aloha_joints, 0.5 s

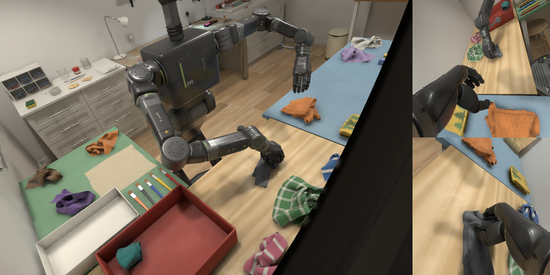R joints 60 19 -89 88 67 -47 -10, 401 56 814, -1 -7 -100, 20 98 -7, 7, tips 17 43 118, 20 64 123, 4 67 123, -12 70 122, -27 71 109. L joints 103 97 -111 113 120 -56 -58, 331 374 1003, 4 -7 -100, -47 88 -8, 44, tips 15 -17 124, 21 -76 126, 4 -77 125, -13 -77 122, -28 -79 109. Torso joints 358. Base. Camera 843 -561 1619, -63 44 -64, 68 72 -17
[1.793, 1.690, -1.930, 1.966, 2.096, -0.980, -1.017, 0.46, 0.015, -0.017, 0.124, 0.021, -0.076, 0.126, 0.004, -0.077, 0.125, -0.013, -0.077, 0.122, -0.028, -0.079, 0.109, 1.042, 0.337, -1.559, 1.532, 1.161, -0.818, -0.170, 0.08, 0.017, 0.043, 0.118, 0.020, 0.064, 0.123, 0.004, 0.067, 0.123, -0.012, 0.070, 0.122, -0.027, 0.071, 0.109, 0.358, 0.000, 0.000, 0.000]

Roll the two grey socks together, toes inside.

[1.793, 1.689, -1.930, 1.966, 2.096, -0.980, -1.016, 0.46, 0.015, -0.017, 0.124, 0.021, -0.076, 0.126, 0.004, -0.077, 0.125, -0.013, -0.077, 0.122, -0.028, -0.079, 0.109, 1.042, 0.338, -1.559, 1.534, 1.160, -0.819, -0.169, 0.13, 0.015, 0.035, 0.122, 0.020, 0.062, 0.124, 0.004, 0.064, 0.124, -0.012, 0.061, 0.122, -0.027, 0.063, 0.109, 0.358, 0.000, 0.000, 0.000]
